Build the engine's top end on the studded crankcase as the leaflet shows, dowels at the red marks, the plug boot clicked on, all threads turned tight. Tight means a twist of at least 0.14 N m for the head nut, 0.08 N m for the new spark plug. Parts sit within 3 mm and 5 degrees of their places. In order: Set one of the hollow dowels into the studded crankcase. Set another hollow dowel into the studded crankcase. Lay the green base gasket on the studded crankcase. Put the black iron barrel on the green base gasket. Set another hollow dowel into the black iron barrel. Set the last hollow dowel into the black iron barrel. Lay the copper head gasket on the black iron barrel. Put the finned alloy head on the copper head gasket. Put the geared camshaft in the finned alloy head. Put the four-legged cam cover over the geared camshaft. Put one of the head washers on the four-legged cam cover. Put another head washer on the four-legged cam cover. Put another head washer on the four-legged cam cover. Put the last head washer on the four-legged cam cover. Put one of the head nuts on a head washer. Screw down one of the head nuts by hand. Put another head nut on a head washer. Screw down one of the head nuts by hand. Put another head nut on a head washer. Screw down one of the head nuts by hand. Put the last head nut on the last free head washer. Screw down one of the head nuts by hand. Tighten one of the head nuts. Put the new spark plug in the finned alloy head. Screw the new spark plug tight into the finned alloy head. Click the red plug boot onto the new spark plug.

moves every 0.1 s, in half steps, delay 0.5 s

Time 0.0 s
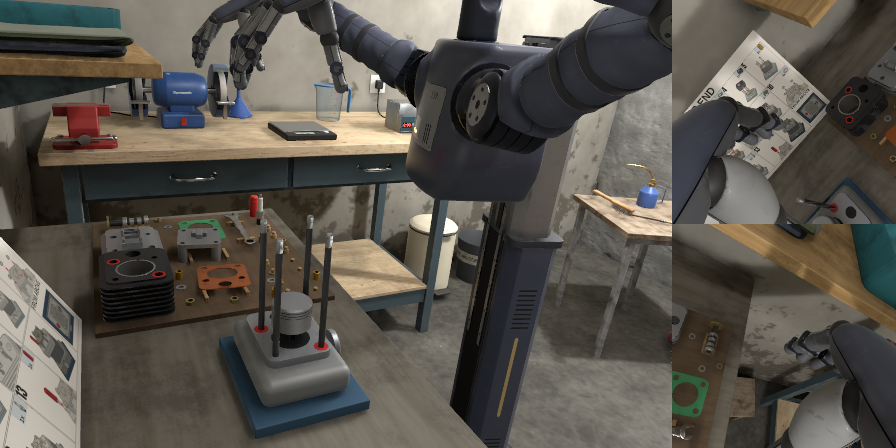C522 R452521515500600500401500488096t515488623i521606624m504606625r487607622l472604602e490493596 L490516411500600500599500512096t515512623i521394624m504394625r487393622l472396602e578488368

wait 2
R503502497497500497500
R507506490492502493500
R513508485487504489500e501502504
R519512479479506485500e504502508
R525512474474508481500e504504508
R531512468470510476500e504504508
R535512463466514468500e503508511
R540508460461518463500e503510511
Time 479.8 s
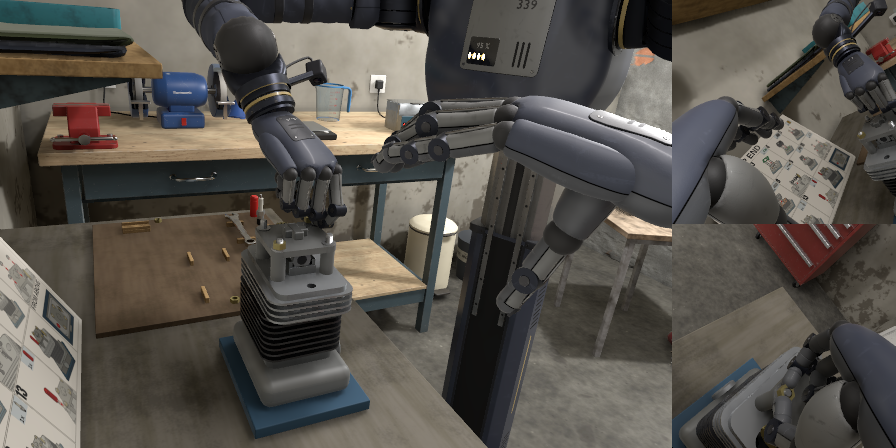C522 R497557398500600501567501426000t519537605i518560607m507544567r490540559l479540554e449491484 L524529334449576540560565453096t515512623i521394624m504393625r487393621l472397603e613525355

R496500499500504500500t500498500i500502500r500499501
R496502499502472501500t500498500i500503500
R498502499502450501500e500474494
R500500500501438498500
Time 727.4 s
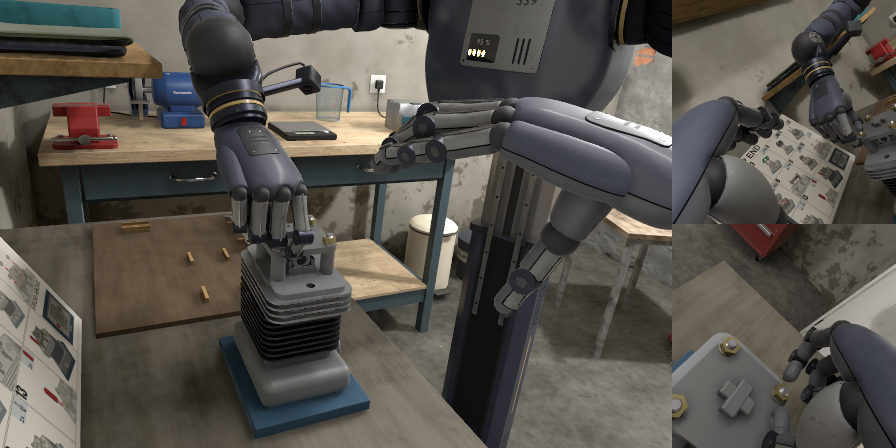C522 R489557379500600500555500417011t517529606i519567608m507543569r490543560l478540555e453500473 L523529334449576540560565453096t515512623i521394624m504393625r487393621l472397603e613525355

Rl500500501
R501498498
hold
hold
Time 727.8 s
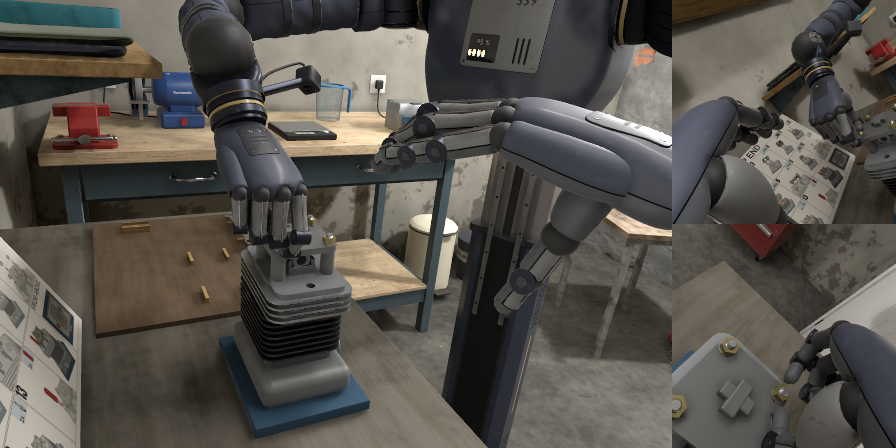C522 R489557378500600500555500417011t517528606i518566608m507543574r490540565l479539558e453500473 L523529334449576540560565453096t515512623i521394624m504393625r487393621l472397603e613525355

R501500503499466502500
R501500503499432502500e520530469
R504502501500416500500
R506502500501406498500
R506500500501422498500t501505500i501495500
R504500499500462500500
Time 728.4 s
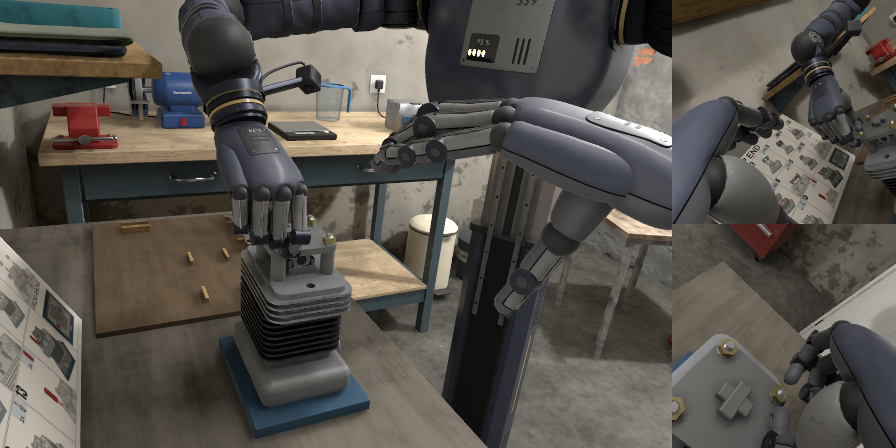C522 R489557378500600500555500417011t517528606i517566608m507543574r490540566l478539559e453500473 L524529334449576540560565453096t515512623i521394624m504393625r487393621l472397603e613525355

R499498502499490502500i501495500
Rt500502500i500495500
Ri500495500
Rt500502500i500499500
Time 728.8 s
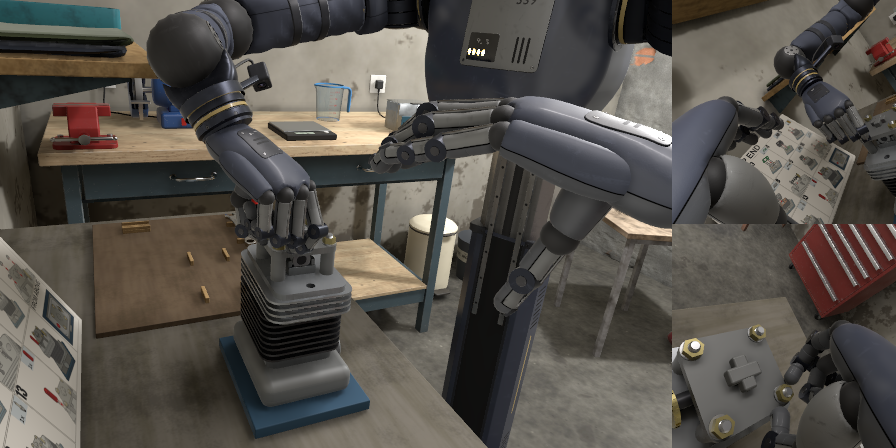C522 R490557379500600500592500462011t517528606i517566608m507543574r490540566l478539559e459505463 L523529334449576540560565453096t515512623i521394624m504393625r487393621l472397603e613524355

Rt500503500i500500499
Rt500499500i501498499
Rt501506496i502490495m500500499r500500499l500501499
R500500500t501513492i503483491m500500497r500500497l501501498
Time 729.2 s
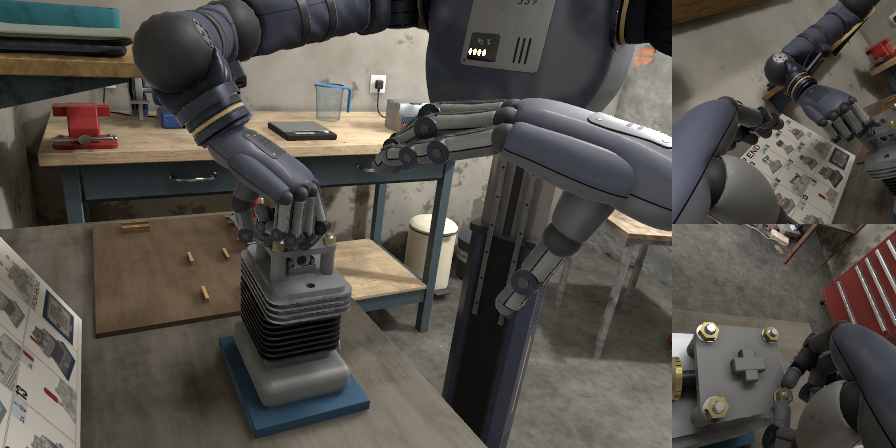C522 R490557379500600500598500479003t518533607i518560608m507543574r490540566l478539559e462505458 L524529334449576540560565453096t515512623i521394624m504393625r487393621l472397603e613524355

Rt502519488i504479486l501501497
Rt502518489m500500497r500500497
R497502501500504500500m500500497r500500497l500500498
R498502499500512500500i504481487m500500497r500500497l500500498
